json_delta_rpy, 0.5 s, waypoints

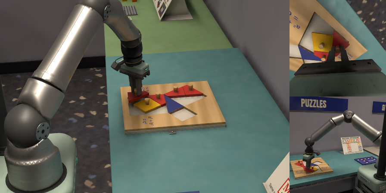R 355 535 50, 6 5 -100, -71 70 0, 16. Base. Camera 264 -1077 913, 7 87 -48, 99 -9 -3

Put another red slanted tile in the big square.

{"arm": {"position": {"x": 0.1, "y": 0.1, "z": -11.3}, "grip": 0.00}, "base": {"forward": 0.0, "left": -0.4, "turn_left": 0.0}}
